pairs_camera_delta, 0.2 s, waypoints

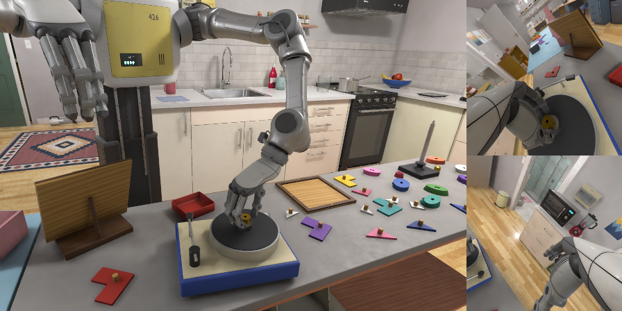R -218 -79 395, -3 93 37, 66 30 -69, 104, tips 9 -10 133, 25 112 135, 7 113 135, -11 113 131. L 29 144 663, -2 93 37, 82 -19 54, 34, tips 14 -26 134, 25 -75 135, 7 -76 136, -11 -76 132. Camera 504, 3 -93 -37

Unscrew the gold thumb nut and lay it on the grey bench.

R: position x=+0 y=+0 z=+0 | L: position x=+1 y=-2 z=-1 rotation rx=-0.2 ry=+14.2 rz=+6.4 grip=+1 thumb thumb_x=+0 thumb_y=+0 thumb_z=+0 middle middle_x=+0 middle_y=+0 middle_z=+0
